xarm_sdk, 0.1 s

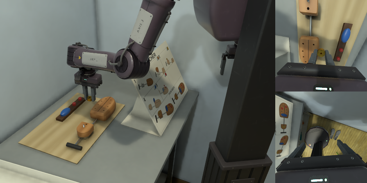R 274 -153 220, 0 -1 -100, -17 -99 1, 110. L 333 489 93, 1 0 -100, 46 89 0, 26. Camera -671 420 734, 84 -12 -52, -13 -99 2
right.set_servo_cartesian([273.7, -153.2, 219.6, 179.7, 0.2, -9.8])
right.set_gripper_position(850)
left.set_servo_cartesian([332.9, 489.4, 93.4, 179.7, 0.5, 152.4])
left.set_gripper_position(200)

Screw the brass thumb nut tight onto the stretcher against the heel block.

right.set_servo_cartesian([273.5, -153.3, 219.7, 179.7, 0.2, -9.8])
left.set_servo_cartesian([299.0, 494.1, 93.5, 180.0, 0.0, 176.4])
left.set_gripper_position(92)
